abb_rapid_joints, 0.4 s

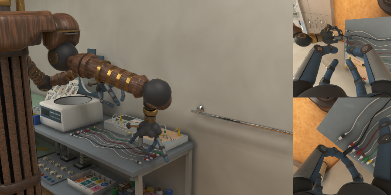R joints 77 77 -119 121 66 -70 53, 487 -348 70, 0 9 -100, 100 -5 -1, 0, tips 0 -8 162, 135 0 166, 0 8 162, -135 0 167. L joints 45 56 -86 128 74 -70 31, 503 -94 302, -1 -70 -71, -70 51 -49, 44, tips 0 32 179, 32 0 179, 0 -32 179, -32 0 179. Torso joints 432. Base. Camera -650 -1413 755, 71 66 -24, 68 -73 -1
T_ROB_R: MoveAbsJ [77.5,76.8,-118.7,121.2,66.2,-69.7,52.8], vmax, fine, tool0;
T_ROB_R: g_MoveTo 0.0;
T_ROB_R: Set_thumb [0.0,-8.0,162.4];
T_ROB_R: Set_index [134.7,0.1,166.5];
T_ROB_R: Set_middle [-0.2,8.2,162.4];
T_ROB_R: Set_ring [-134.9,0.0,166.6];
T_ROB_L: MoveAbsJ [44.5,55.5,-85.7,127.8,74.1,-69.8,31.1], vmax, fine, tool0;
T_ROB_L: g_MoveTo 44.5;
T_ROB_L: Set_thumb [0.0,32.0,179.2];
T_ROB_L: Set_index [32.4,0.0,178.8];
T_ROB_L: Set_middle [0.0,-32.1,179.2];
T_ROB_L: Set_ring [-32.2,0.0,179.1];
Set_torso [431.9];
Set_base [0.0,0.0,0.0];

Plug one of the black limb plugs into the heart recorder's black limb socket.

T_ROB_R: MoveAbsJ [92.7,77.5,-108.4,112.8,101.6,-67.7,16.4], vmax, fine, tool0;
T_ROB_R: Set_thumb [0.0,0.0,156.5];
T_ROB_R: Set_index [132.2,0.1,168.1];
T_ROB_R: Set_middle [-0.2,-4.8,151.7];
T_ROB_R: Set_ring [-131.3,0.0,169.2];
T_ROB_L: MoveAbsJ [25.6,56.8,-81.7,121.2,65.6,-67.6,42.3], vmax, fine, tool0;
T_ROB_L: Set_thumb [0.0,31.8,179.1];
T_ROB_L: Set_index [32.2,0.0,178.4];
T_ROB_L: Set_middle [0.0,-32.0,179.3];
T_ROB_L: Set_ring [-31.9,0.0,178.8];
Set_base [-0.1,-0.1,0.0];
